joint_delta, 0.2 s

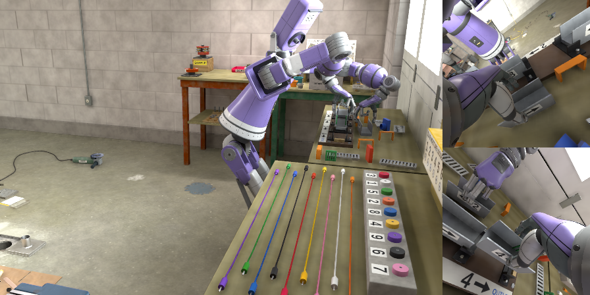R joints 142 10 -112 131 73 -87 117, 377 -1 1020, 0 -21 -98, 100 -1 1, 48, tips 14 13 124, 24 76 125, 6 77 125, -10 43 56. L joints 114 27 -104 63 121 -105 -136, 490 167 954, 0 0 -100, 99 12 0, 67, tips 15 -5 125, 24 -88 126, 6 -88 126, -10 -40 65. Torso joints 448. Base. Camera 398 -2095 1499, -27 91 -31, 96 29 0

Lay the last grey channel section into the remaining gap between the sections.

R479488479498474502520485t501522497i499490498m500490498r500500500 L500496477496508518489493t500496500i500504500m500505500r500500500 B500500500
